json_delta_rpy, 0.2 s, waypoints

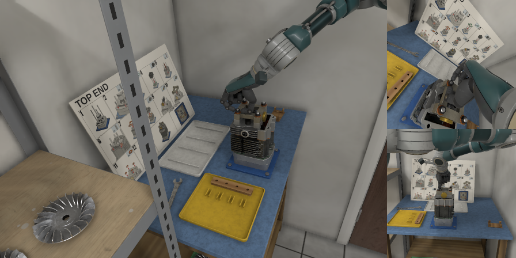R 537 -191 999, 4 -2 -100, 100 -3 4, 9, tips 18 29 107, 18 61 107, 6 45 63, -10 43 56, -22 42 51. Base. Camera 307 493 1443, 41 -72 -57, -90 -43 -10

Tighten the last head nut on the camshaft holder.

{"arm": {"position": {"x": 0.3, "y": 1.8, "z": 0.4}, "rotation": {"roll": 0.8, "pitch": 0.1, "yaw": 21.0}, "grip": 0.08, "thumb": {"thumb_x": -0.8, "thumb_y": 1.2, "thumb_z": 0.0}, "index": {"index_x": -0.9, "index_y": 1.9, "index_z": 0.0}, "middle": {"middle_x": 0.0, "middle_y": -1.0, "middle_z": 7.0}, "ring": {"ring_x": 0.0, "ring_y": -1.0, "ring_z": 4.0}, "little": {"little_x": 0.0, "little_y": -1.0, "little_z": 3.0}}}
